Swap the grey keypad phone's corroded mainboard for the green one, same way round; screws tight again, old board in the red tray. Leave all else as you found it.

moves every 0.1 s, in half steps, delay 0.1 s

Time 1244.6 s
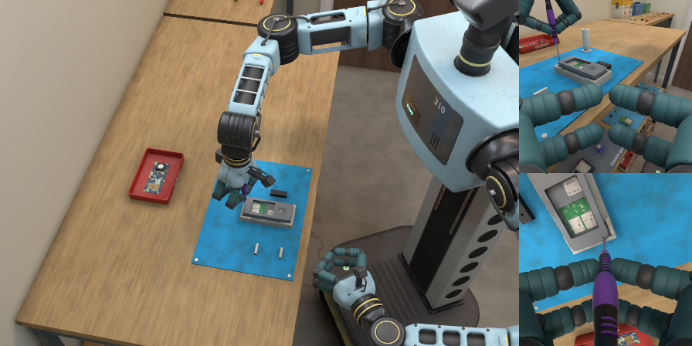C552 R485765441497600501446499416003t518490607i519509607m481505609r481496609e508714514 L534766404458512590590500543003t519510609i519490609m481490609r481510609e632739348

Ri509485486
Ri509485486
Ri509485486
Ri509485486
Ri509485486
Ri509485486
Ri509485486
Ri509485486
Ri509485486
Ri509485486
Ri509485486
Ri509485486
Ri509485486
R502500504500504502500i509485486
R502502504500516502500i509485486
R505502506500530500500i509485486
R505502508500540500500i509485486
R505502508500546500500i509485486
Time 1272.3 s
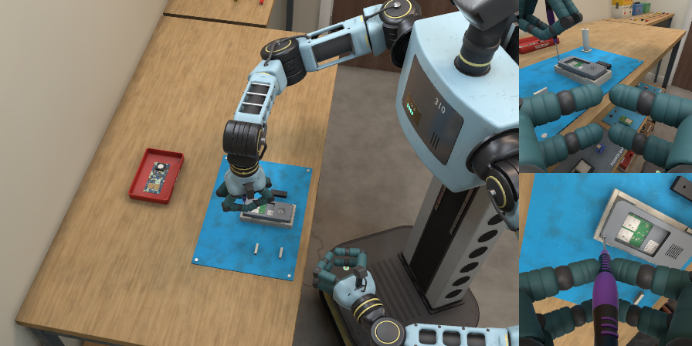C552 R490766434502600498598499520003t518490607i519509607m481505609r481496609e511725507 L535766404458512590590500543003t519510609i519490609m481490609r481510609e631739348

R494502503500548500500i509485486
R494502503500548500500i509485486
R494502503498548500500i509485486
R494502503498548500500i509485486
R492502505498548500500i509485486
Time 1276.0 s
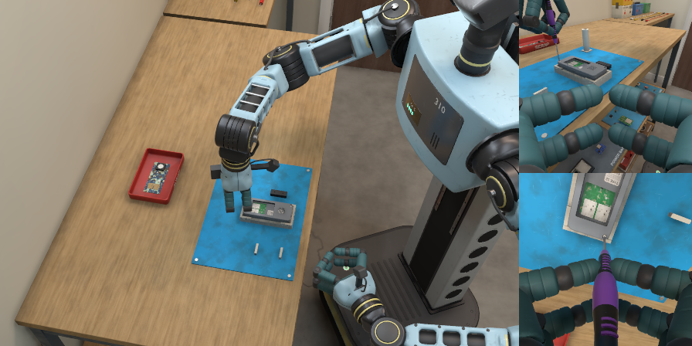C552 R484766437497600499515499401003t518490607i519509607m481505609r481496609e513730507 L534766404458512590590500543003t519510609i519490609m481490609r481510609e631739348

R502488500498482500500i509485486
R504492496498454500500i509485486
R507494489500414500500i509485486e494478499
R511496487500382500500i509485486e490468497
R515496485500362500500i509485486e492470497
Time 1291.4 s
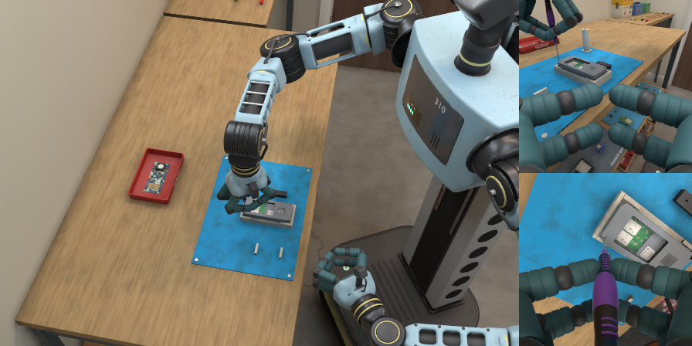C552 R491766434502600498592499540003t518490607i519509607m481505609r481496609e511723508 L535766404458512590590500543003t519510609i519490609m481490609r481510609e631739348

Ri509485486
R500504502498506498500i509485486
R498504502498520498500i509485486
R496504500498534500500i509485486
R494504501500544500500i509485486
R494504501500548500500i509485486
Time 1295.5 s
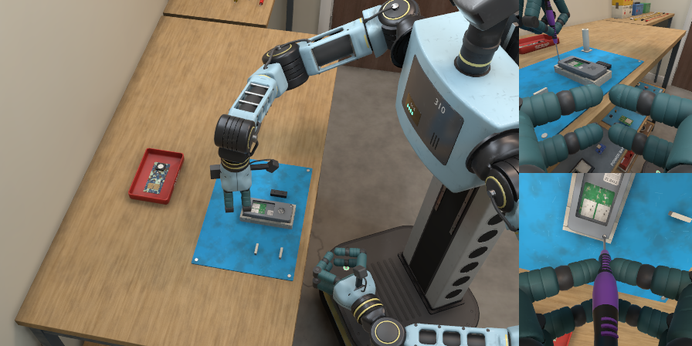C552 R484766437497600499512499401003t518490607i519509607m481505609r481496609e513729508 L535766404458512590590500543003t519510609i519490609m481490609r481510609e632739348

Ri509485486
Ri509485486
R502500502i509485486
R502492502i509485486
R502488500498494500500i509485486
R502488498498482500500i509485486
R504492496500454500500i509485486
R507494491500414500500i509485486
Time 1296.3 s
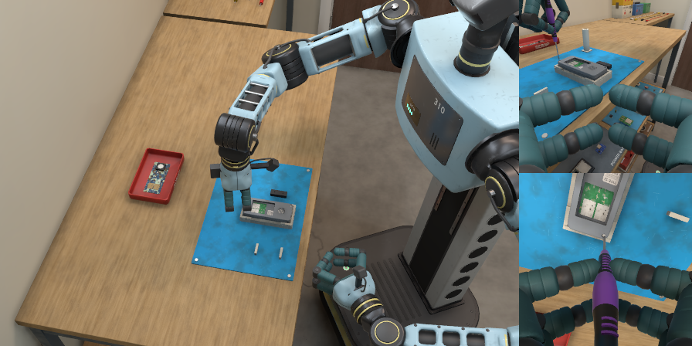C552 R484764437498600498517499402003t518490607i519509607m481505609r481496609e512728508 L534766404458512590590500543003t519510609i519490609m481490609r481510609e632739348

R511496487500380500500i509485486
R515496485498360500500i509485486
R519496486498354500500i509485486
R521496490498350500500i509485486
R524496496500350500500i509485486
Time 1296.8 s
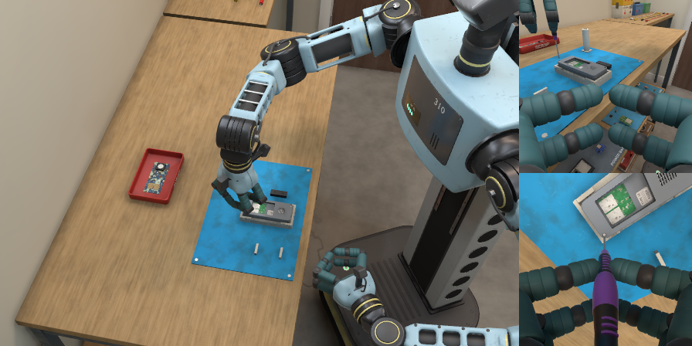C552 R487764434500600497585499447003t518490607i519509607m481505609r481496609e511724507 L534766404458512590590500543003t519510609i519490609m481490609r481510609e632739348

R524496500500350500500i509485486
R524496504500350500500i509485486
R523496510500350498500i509485486
R521496514500350498500i509485486
R518498519500350498500i509485486
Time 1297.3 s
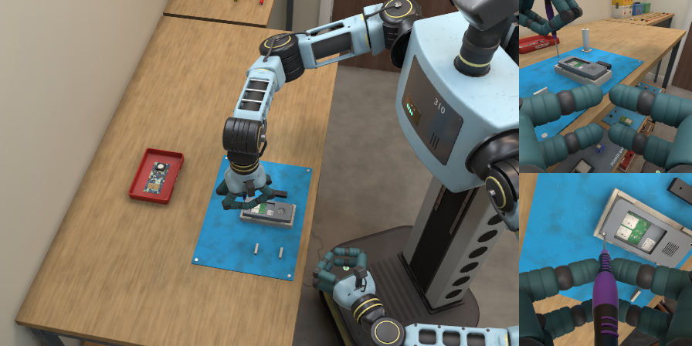C552 R491763434502600498588499547003t518490607i519509607m481505609r481496609e510721508 L534766404458512590590500543003t519510609i519490609m481490609r481510609e632739348

R514496521498350500500i509485486e497494514
R510498525498350500500i509485486
R506498528500348500500i509485486
R502500528500348500500i509485486
R498498524500348498500i509485486
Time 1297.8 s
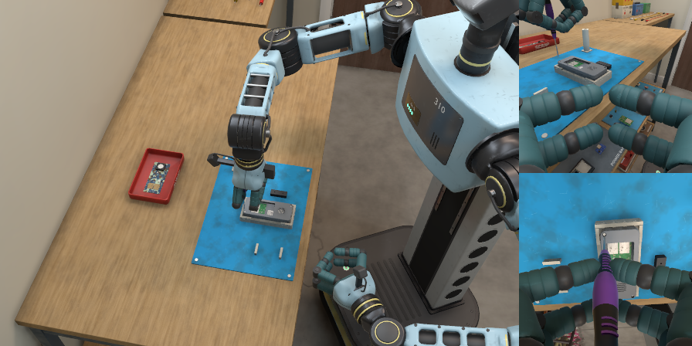C552 R493763438503600501503499600003t518490607i519509607m481505609r481496609e509719512 L534766404458512590590500543003t519510609i519490609m481490609r481510609e632739348

R492500525500350498500i509485486
R488498521500350498500i509485486
R484500520500350500500i509485486
R481498514500350500500i509485486
R479498510498350500500i509485486
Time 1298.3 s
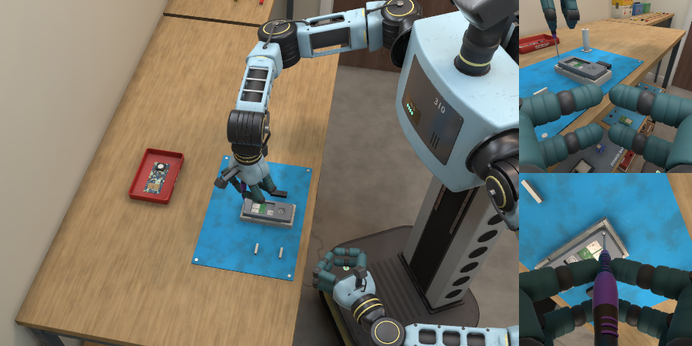C552 R491763442501600504415499553003t518490607i519509607m481505609r481496609e509716515 L534766404458512590590500543003t519510609i519490609m481490609r481510609e632739348

R476498506500350500500i509485486
R476498500500348500500i509485486
R478498496500348500500i509485486
R481500490500348500500i509485486
R485500489498370500500i509485486
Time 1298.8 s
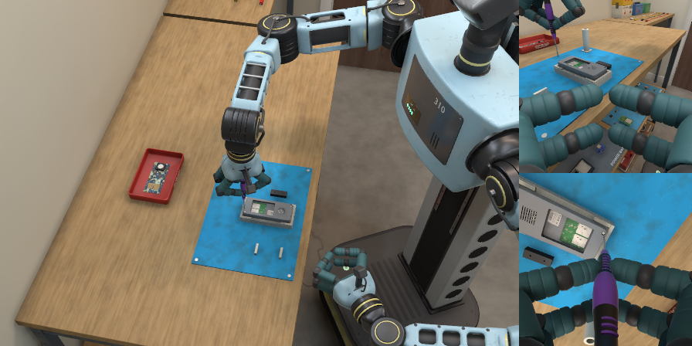C552 R486763442497600503412499452003t518490607i519509607m481505609r481496609e508713515 L534766404458512590590500543003t519510609i519490609m481490609r481510609e632739348

R491498493498414500500i509485486
Ri509485486
Ri509485486
Ri509485486
Ri509485486
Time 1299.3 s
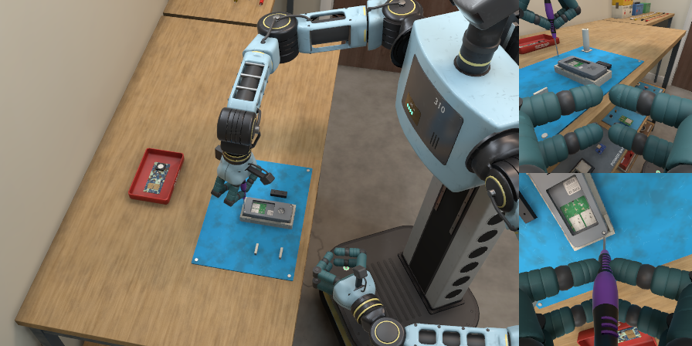C552 R485763441497600500444499417003t518490607i519509607m481505609r481496609e508713514 L534766404458512590590500543003t519510609i519490609m481490609r481510609e632739348

R502500502500500500500i509485486
R502504502i509485486
R502508502i509485486
R502512502i509485486
R502510502i509485486
R502508502i509485486
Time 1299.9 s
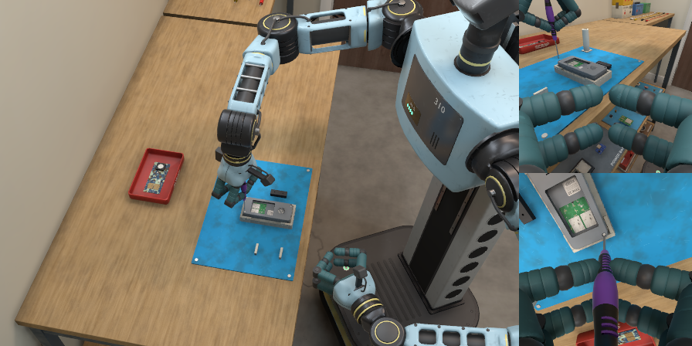C552 R485765441497600501444499417003t518490607i519509607m481505609r481496609e508713514 L534766404458512590590500543003t519510609i519490609m481490609r481510609e632739348

R500506504i509485486
R500506504i509485486
R500506504i509485486
Ri509485486
R502504502i509485486
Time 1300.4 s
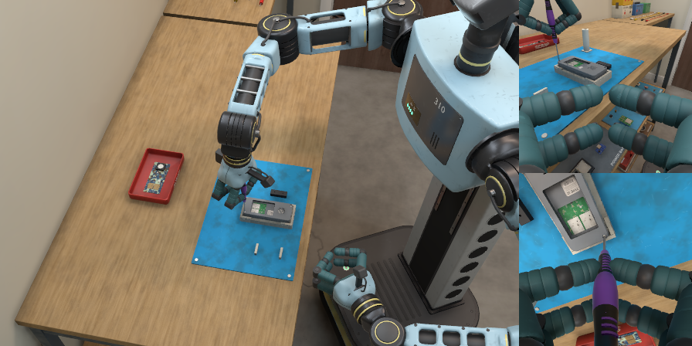C552 R485766441497600500444499417003t518490607i519509607m481505609r481496609e508714514 L535766404458512590590500543003t519510609i519490609m481490609r481510609e632739348

Ri509485486
Ri509485486
Ri509485486
Ri509485486
R502504504500514500500i509485486
R505504508502544500500i509485486
R509504511502576500500i509485486
R513504513502596500500i509485486
R515504513500604500500i509485486e503518508
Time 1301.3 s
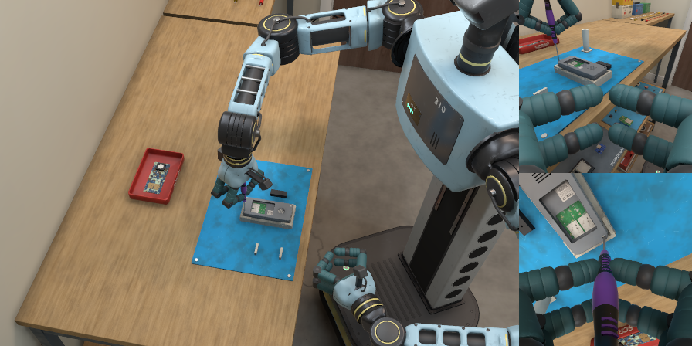C552 R486766442497600502425499433003t518490607i519509607m481505609r481496609e508714515 L535766404458512590590500543003t519510609i519490609m481490609r481510609e631739348

R517504511500606500500i509485486
R519504508500608500500i509485486
R518504504500608500500i509485486
R518504502502608500500i509485486
R518504500502608500500i509485486
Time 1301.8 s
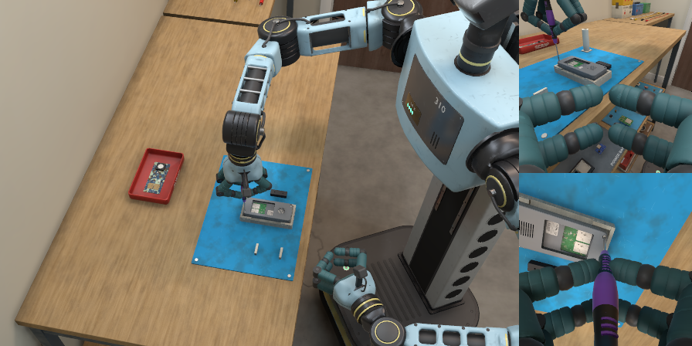C552 R489766443499600502400499500003t518490607i519509607m481505609r481496609e509717515 L535766404458512590590500543003t519510609i519490609m481490609r481510609e631739349

R518504496502606500500i509485486
R518504494500606500500i509485486
R515504493500606500500i509485486
R513504491500608500500i509485486
R511504489502608500500i509485486
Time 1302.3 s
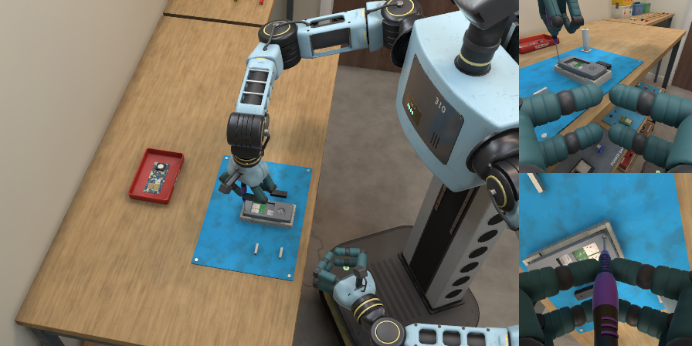C552 R492766442501600503426499567003t518490607i519509607m481505609r481496609e509719514 L535766404458512590590500543003t519510609i519490609m481490609r481510609e631739349

R511504487502608500500i509485486
R509504487500608500500i509485486
R505504486500608500500i509485486
R503504486500608500500i509485486
R499504486500606500500i509485486
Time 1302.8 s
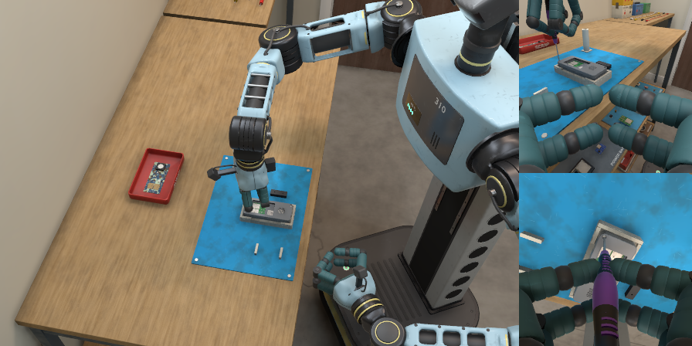C552 R494766439503600501491499600003t518490607i519509607m481505609r481496609e510721512 L535766404458512590590500543003t519510609i519490609m481490609r481510609e631739349

R497504486500606500500i509485486
R495504486500606500500i509485486
R493504487500608500500i509485486e507518483
R491504489500608500500i509485486
R489504491500608500500i509485486
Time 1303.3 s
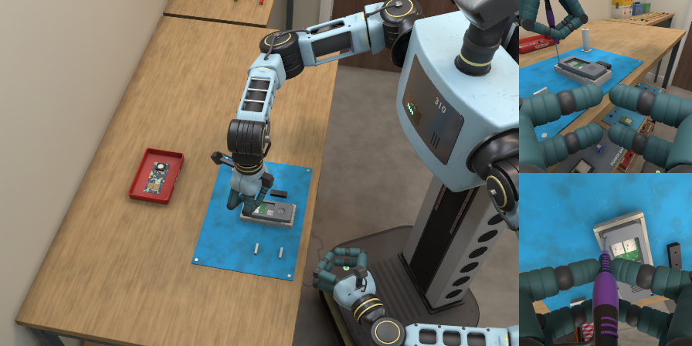C552 R493766435503600499560499580003t518490607i519509607m481505609r481496609e511723509 L535766404458512590590500543003t519510609i519490609m481490609r481510609e631739348

R487504493500608500500i509485486
R486504495500608500500i509485486
R484504497500608500500i509485486
R484504499500608500500i509485486
R484504501498606500500i509485486
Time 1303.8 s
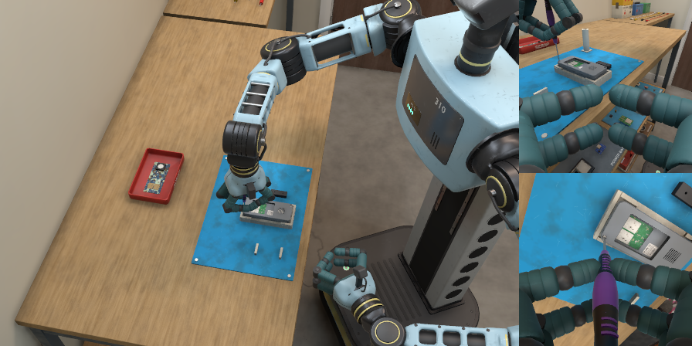C552 R490766434502600498598499518003t518490607i519509607m481505609r481496609e511725507 L535766404458512590590500543003t519510609i519490609m481490609r481510609e631739348

R484504505498606500500i509485486
R485504507500608502500i509485486
R485504509500608500500i509485486
R487504511500608500500i509485486
R487504513500608500500i509485486
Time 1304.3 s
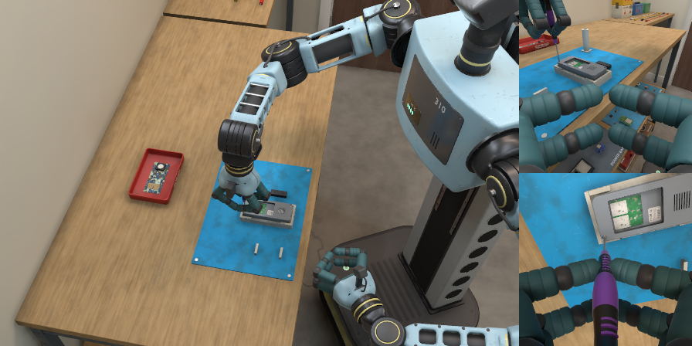C552 R486766434500600497585499447003t518490607i519509607m481505609r481496609e512726507 L535766404458512590590500543003t519510609i519490609m481490609r481510609e631739348

R489504517500608502500i509485486
R491504517500608502500i509485486e508522501
R494504519500606502500i509485486
R495504516500592500500i509485486
R499504512500562500500i509485486
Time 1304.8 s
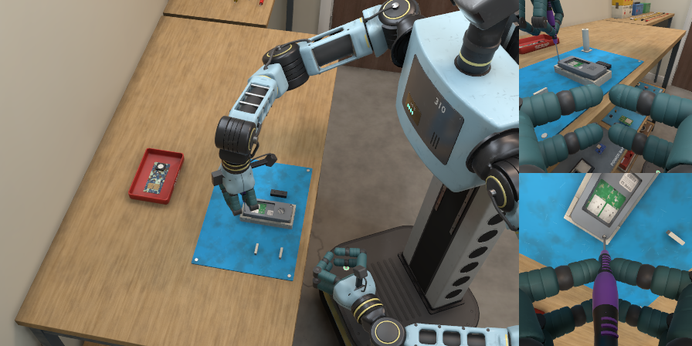C552 R484766437497600498527499404003t518490607i519509607m481505609r481496609e513730507 L535766404458512590590500543003t519510609i519490609m481490609r481510609e631739349

Ri509485486
Ri509485486
R500504504i509485486
Ri509485486
Ri509485486
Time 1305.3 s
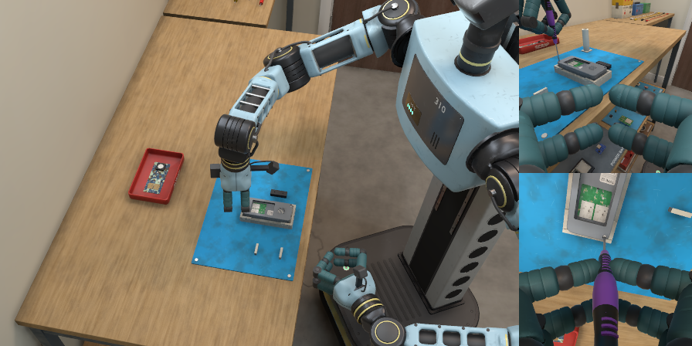C552 R484766438497600499507499400003t518490607i519509607m481505609r481496609e513730507 L535766404458512590590500543003t519510609i519490609m481490609r481510609e631739349

R500498502i509485486
R502490502500498500500i509485486
R502490500500488500500i509485486
R504490498498472500500i509485486
R505494491498434500500i509485486
R509494487498394500500i509485486e490472501
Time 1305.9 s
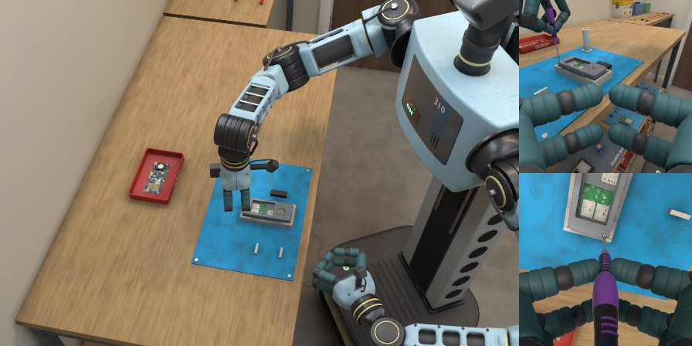C552 R484765437498600499516499401003t518490607i519509607m481505609r481496609e513729507 L534766404458512590590500543003t519510609i519490609m481490609r481510609e632739348

R511494485500366500500i509485486e488464499
R515494485500352500500i509485486e490466501
R519496488500348500500i509485486
R521496492498346500500i509485486
R524494498498346500500i509485486
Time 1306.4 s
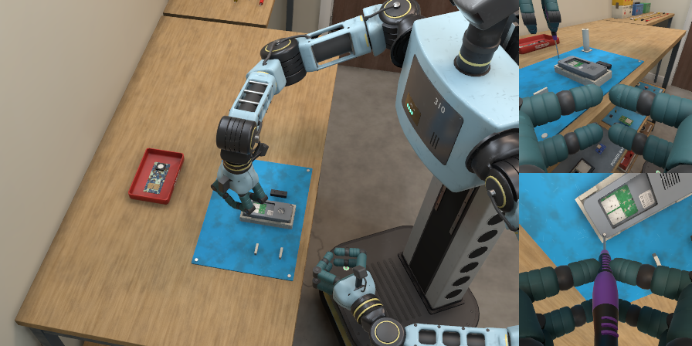C552 R487764434499600497589499454003t518490607i519509607m481505609r481496609e511723507 L534766404458512590590500543003t519510609i519490609m481490609r481510609e632739348

R524494502498346498500i509485486
R525494508500346500500i509485486
R523496512500346500500i509485486
R522498516500346500500i509485486
R518498520500346498500i509485486
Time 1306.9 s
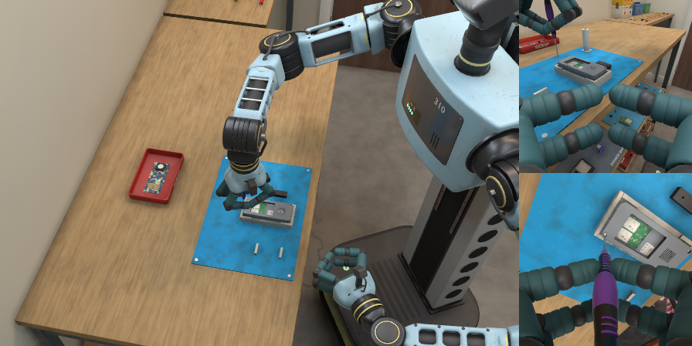C552 R491763434502600498583499556003t518490607i519509607m481505609r481496609e510720509 L534766404458512590590500543003t519510609i519490609m481490609r481510609e632739348

R512498523500348498500i509485486
R508498525500348498500i509485486
R504498526500346500500i509485486
R498498526500346500500i509485486
R494498525500346500500i509485486
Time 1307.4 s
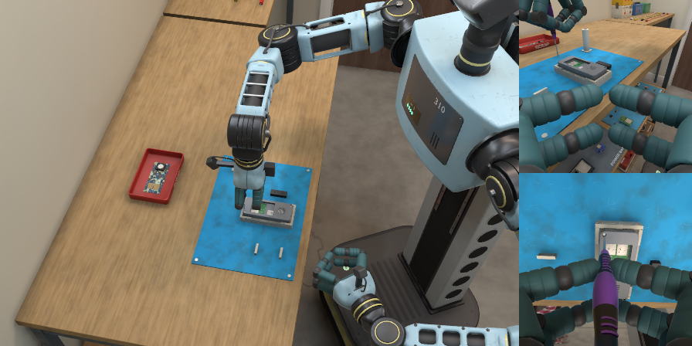C552 R493763439503600502491499600003t518490607i519509607m481505609r481496609e509718512 L534766404458512590590500543003t519510609i519490609m481490609r481510609e632739348

R490498523500346498500i509485486
R484498520500346498500i509485486
R481500518500346498500i509485486
R479500512498346500500i509485486
R477498508498346500500i509485486
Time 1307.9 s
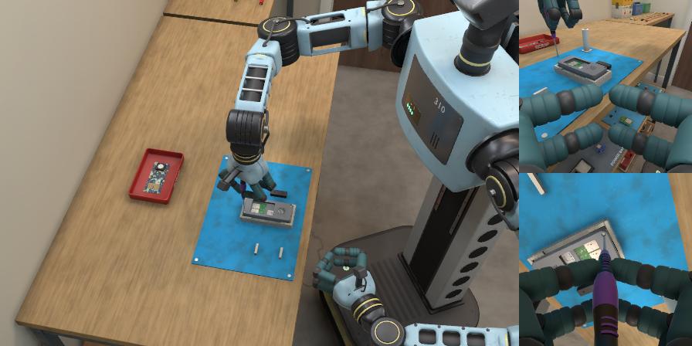C552 R490763442500600504408499540003t518490607i519509607m481505609r481496609e508715515 L534766404458512590590500543003t519510609i519490609m481490609r481510609e632739348

R476498502498346500500i509485486
R478498498500346500500i509485486
R481500492500346500500i509485486
R483498487500352500500i509485486
R489498491500388500500i509485486
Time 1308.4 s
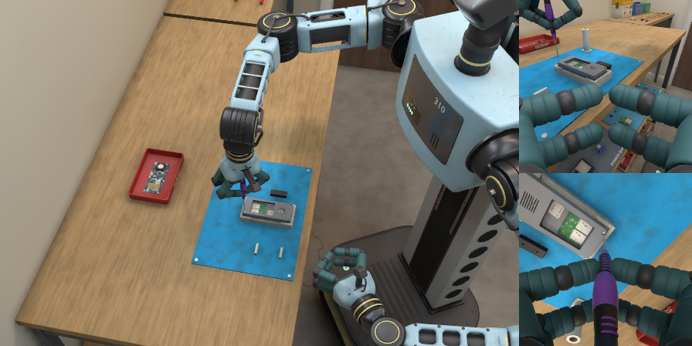C552 R486763442497600502421499439003t518490607i519509607m481505609r481496609e508712514 L534766404458512590590500543003t519510609i519490609m481490609r481510609e632739348

R493498495i509485486
Ri509485486
Ri509485486
R502500502500498500500i509485486
Ri509485486
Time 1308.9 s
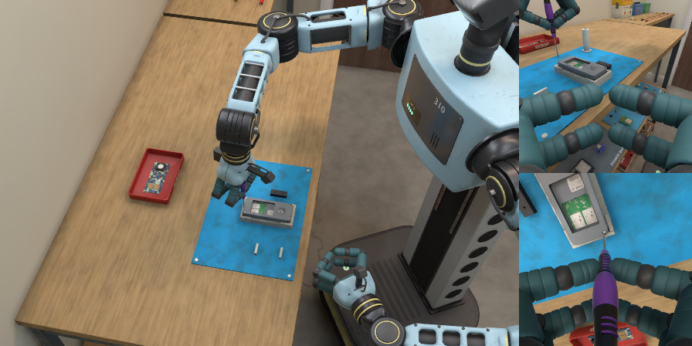C552 R484763441497600501450499413003t518490607i519509607m481505609r481496609e508712514 L534766404458512590590500543003t519510609i519490609m481490609r481510609e632739348

Ri509485486
Ri509485486
R502500504i509485486
R502506502i509485486
R502510502498500500500i509485486
R502512502i509485486
R502510502i509485486
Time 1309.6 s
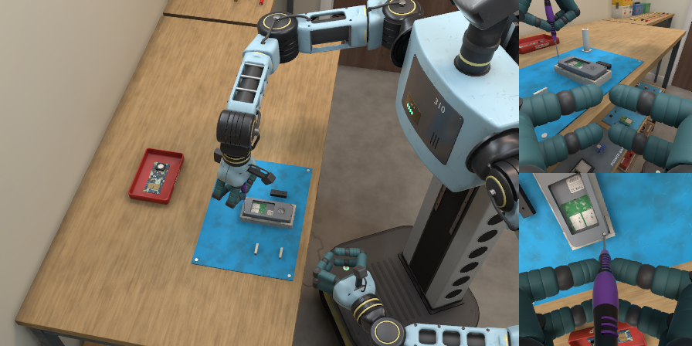C552 R485765440497600501450499413003t518490607i519509607m481505609r481496609e508712514 L534766404458512590590500543003t519510609i519490609m481490609r481510609e632739348

R502508504i509485486
R502506502i509485486
R502506502i509485486
R502506502i509485486
Ri509485486
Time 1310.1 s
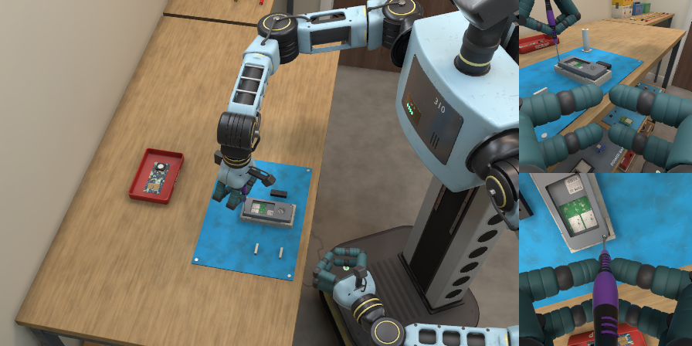C552 R485766440497600500450499413003t518490607i519509607m481505609r481496609e508713514 L535766404458512590590500543003t519510609i519490609m481490609r481510609e632739348

Ri509485486
R500504502i509485486
Ri509485486
Ri509485486
R502504504500502500500i509485486
R505504506500530500500i509485486
R507504509500562500500i509485486e500510502
R511504513502590500500i509485486e503516506
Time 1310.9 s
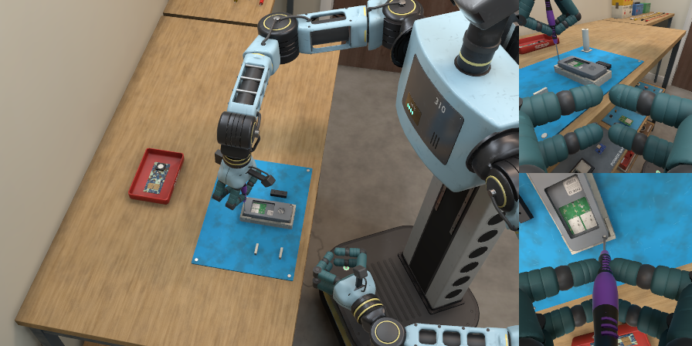C552 R485766441497600500440499420003t518490607i519509607m481505609r481496609e508713514 L535766404458512590590500543003t519510609i519490609m481490609r481510609e631739348

R513504513502602500500i509485486
R515504513502606502500i509485486
R517504511500608502500i509485486
R519504508500610500500i509485486
R518504504500610500500i509485486
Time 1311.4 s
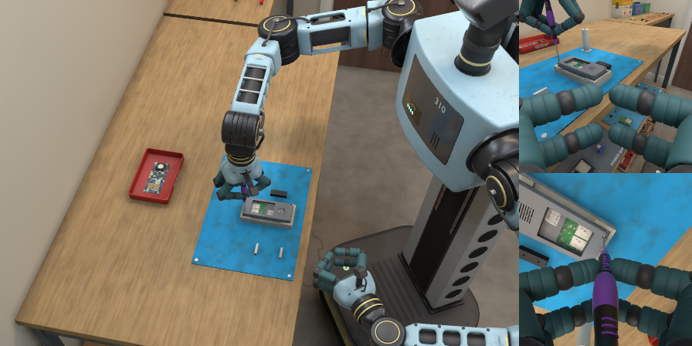C552 R488766443498600502402498480003t518490607i519509607m481505609r481496609e509716516 L535766404458512590590500543003t519510609i519490609m481490609r481510609e631739348

R518504502502610500500i509485486
R518504498502608500500i509485486
R518504496502608500500i509485486
R516504495500608500500i509485486
R515504493500608500500i509485486
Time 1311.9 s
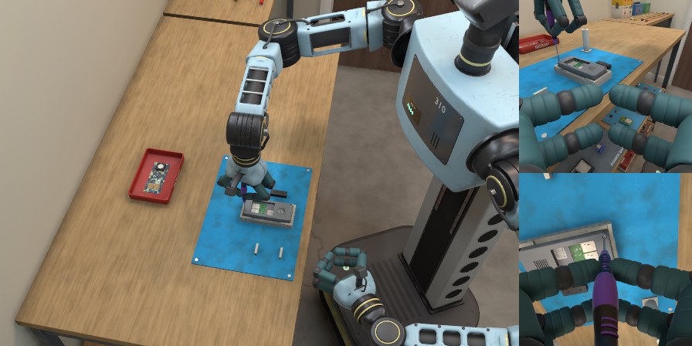C552 R491766442500600503415499552003t518490607i519509607m481505609r481496609e509718515 L535766404458512590590500543003t519510609i519490609m481490609r481510609e631739348

R513504491500608500500i509485486
R511504489500608500500i509485486
R509504487500610500500i509485486
R507504487500610500500i509485486
R505504486502610500500i509485486
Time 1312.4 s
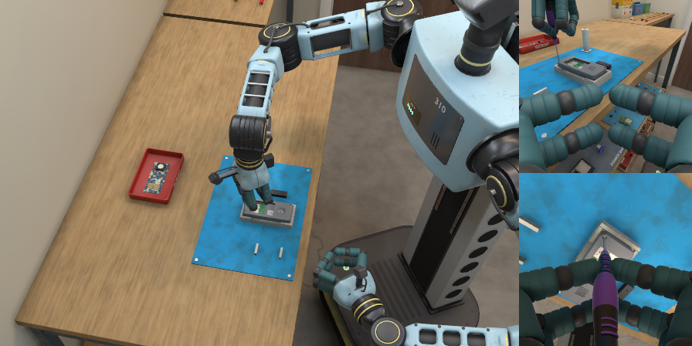C552 R493766439502600501473499596003t518490607i519509607m481505609r481496609e509719513 L535766404458512590590500543003t519510609i519490609m481490609r481510609e631739348

R503504486502608500500i509485486
R499504486500608500500i509485486
R497504486500608500500i509485486
R495504486500610500500i509485486
R491504489500610500500i509485486e507518485
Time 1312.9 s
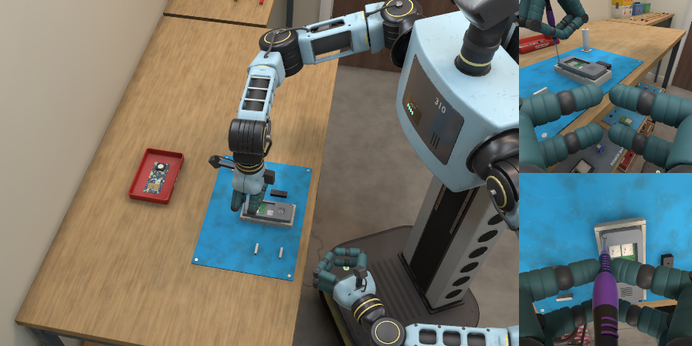C552 R493766436503600500545499589003t518490607i519509607m481505609r481496609e510721510 L535766404458512590590500543003t519510609i519490609m481490609r481510609e631739348

R489504491500610500500i509485486
R487504493500608500500i509485486
R487504493500608500500i509485486
R486504495500608500500i509485486
R484504497498608500500i509485486
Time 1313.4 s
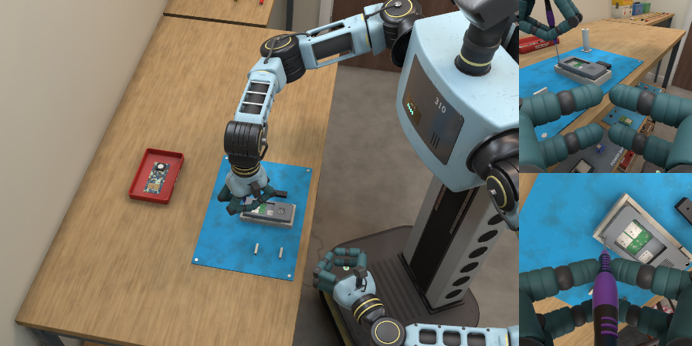C552 R491766434502600498594499534003t518490607i519509607m481505609r481496609e511723507 L535766404458512590590500543003t519510609i519490609m481490609r481510609e631739349

R484504501498610500500i509485486
R484504503500610500500i509485486
R485504507500610500500i509485486
R485504507500608500500i509485486
R485504511500608500500i509485486
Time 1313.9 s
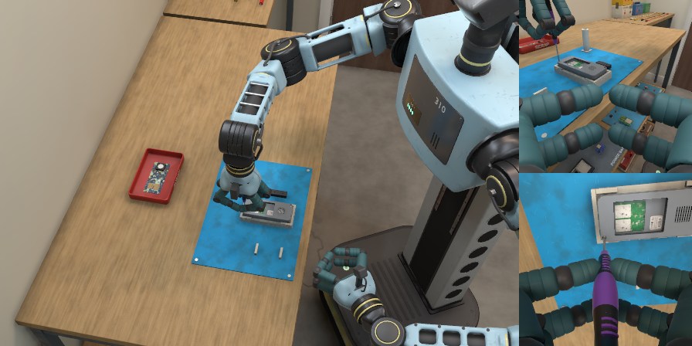C552 R487766434500600497592499461003t518490607i519509607m481505609r481496609e512725507 L535766404458512590590500543003t519510609i519490609m481490609r481510609e631739349

R487504513500608500500i509485486
R489504515500608500500i509485486
R491504517500610502500i509485486
R492504519500610502500i509485486
R494504519500606500500i509485486
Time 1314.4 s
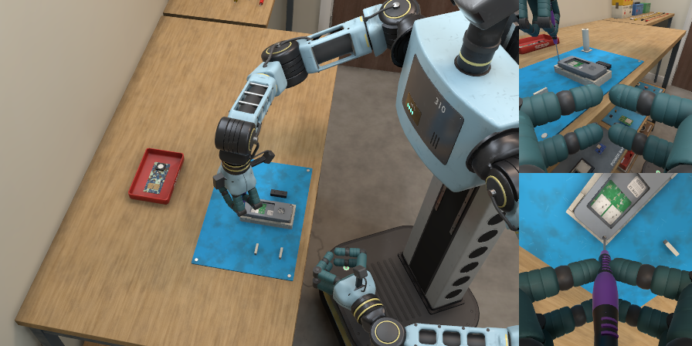C552 R485766436498600498541499409003t518490607i519509607m481505609r481496609e512727508 L535766404458512590590500543003t519510609i519490609m481490609r481510609e631739349

R497504514500578500500i509485486
R499504510500546500500i509485486
Ri509485486
Ri509485486
Ri509485486
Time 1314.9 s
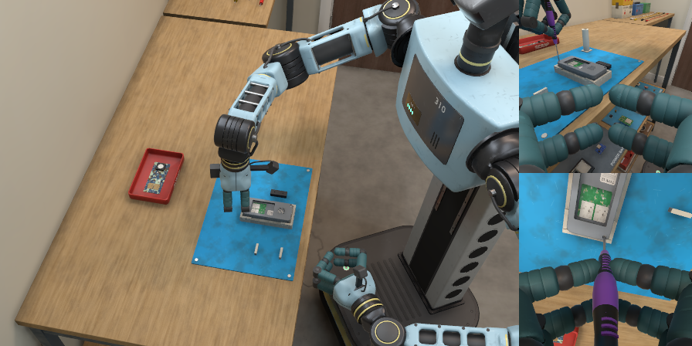C552 R484766438498600499507499400003t518490607i519509607m481505609r481496609e513729508 L535766404458512590590500543003t519510609i519490609m481490609r481510609e631739349

Ri509485486
R500500504i509485486
R502494502i509485486
R502490502500494502500i509485486
R502490500500482502500i509485486
R504490496500454500500i509485486
R507494489500414500500i509485486e499494492
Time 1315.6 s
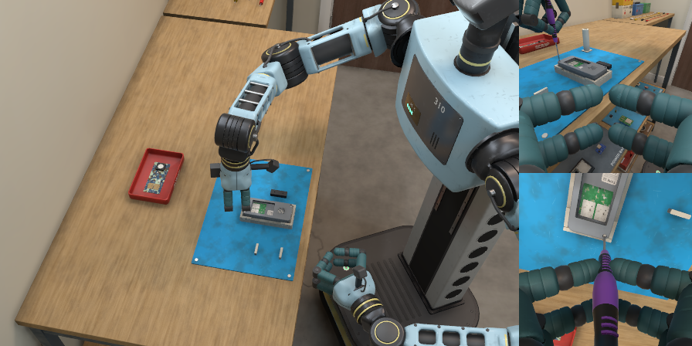C552 R484765437497600499516499401003t518490607i519509607m481505609r481496609e512728508 L534766404458512590590500543003t519510609i519490609m481490609r481510609e632739348

R509494485498378500500i509485486
R515496483498356500500i509485486
R517494486500348500500i509485486
R521494490500346500500i509485486
R524494494500346500500i509485486
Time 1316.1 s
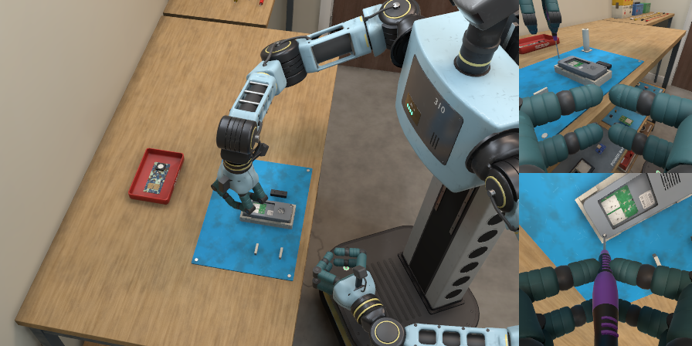C552 R487764434499600497589499454003t518490607i519509607m481505609r481496609e511725507 L534766404458512590590500543003t519510609i519490609m481490609r481510609e632739348

R524496500500346500500i509485486
R524496504500346498500i509485486
R525494510500346498500i509485486
R521494514500346498500i509485486
R518496519498346500500i509485486
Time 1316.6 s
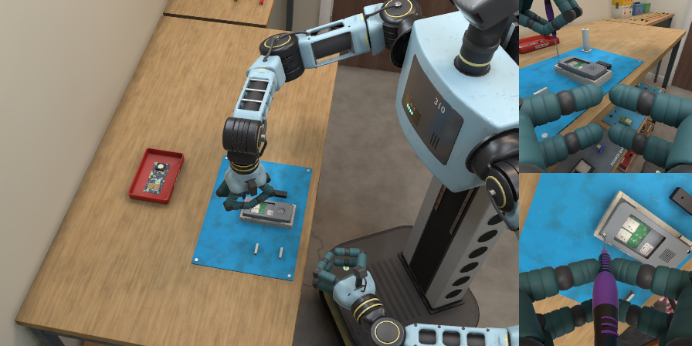C552 R491763435503600499583499556003t518490607i519509607m481505609r481496609e510721508 L534766404458512590590500543003t519510609i519490609m481490609r481510609e632739348

R516498521498346500500i509485486
R510498525498346500500i509485486
R506498528500346500500i509485486
R500500528500346500500i509485486
R496500526500346500500i509485486
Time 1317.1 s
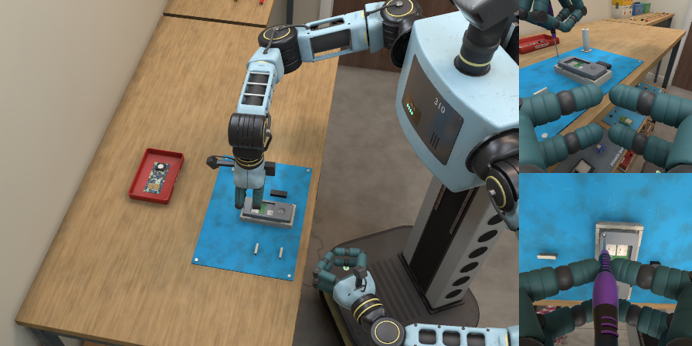C552 R493763439502600501490499600003t518490607i519509607m481505609r481496609e509719512 L534766404458512590590500543003t519510609i519490609m481490609r481510609e632739348

R490498523500344500500i509485486
R488498521500344500500i509485486e497490510
R483498518500346500500i509485486e499494510
R481500514500346500500i509485486
R477500510500346500500i509485486
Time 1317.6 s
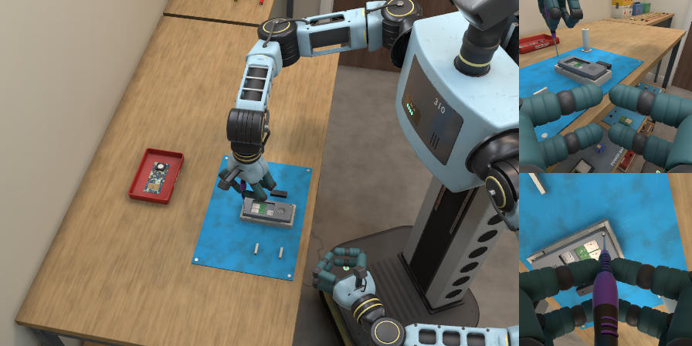C552 R490763442500600503408499539003t518490607i519509607m481505609r481496609e509716515 L534766404458512590590500543003t519510609i519490609m481490609r481510609e632739348

R476500504500346500500i509485486
R478498500500346500500i509485486
R479498494500346500500i509485486
R481498490500344500500i509485486
R485498487500366500500i509485486
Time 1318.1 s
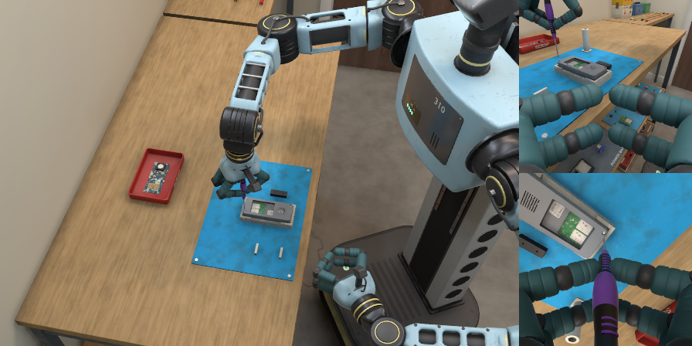C552 R486763442498600502422499438003t518490607i519509607m481505609r481496609e508714515 L534766404458512590590500543003t519510609i519490609m481490609r481510609e632739348

R491498491500412500500i509485486
R498498496500456502500i509485486
Ri509485486
Ri509485486
Ri509485486
